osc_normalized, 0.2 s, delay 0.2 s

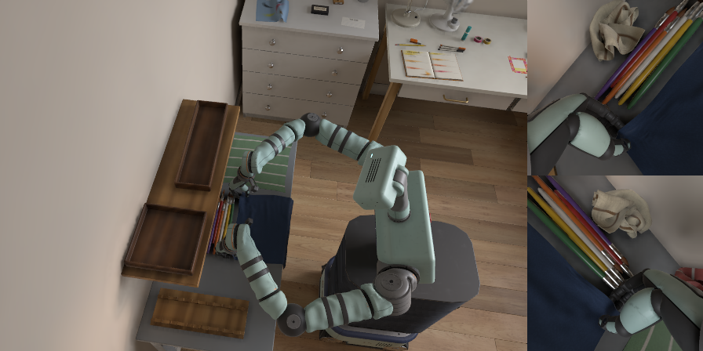R 643 -130 819, -34 2 -94, 94 3 -34, 16, tips 13 25 104, 18 53 105, 4 54 106. L 647 112 820, -34 -1 -94, -94 7 34, 13, tips 13 -27 104, 18 -52 105, 3 -52 105. Base. Camera 523 629 2111, 3 -55 -83, -99 -12 4

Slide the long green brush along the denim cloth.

[-0.004, -0.052, 0.092, 0.008, -0.117, 0.093, 0.60, 0.000, 0.000, 0.000, 0.000, 0.000, 0.000, 0.000, 0.000, 0.000, 0.007, -0.050, 0.096, -0.002, -0.148, 0.011, 0.68, 0.000, 0.000, 0.000, 0.000, 0.000, 0.000, 0.000, 0.000, 0.000, 0.000, 0.000, 0.000]
